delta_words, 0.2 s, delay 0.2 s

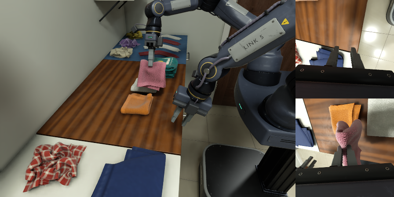R 5 362 736, -9 90 -42, 19 43 88, 10. L 97 437 447, -33 94 7, 92 34 -19, 28. Base. Camera 1349, -2 61 80, 100 3 0

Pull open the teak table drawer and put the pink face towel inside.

R right 0 tipaway 0 close 5 L right 0 tipaway 0 B394500500
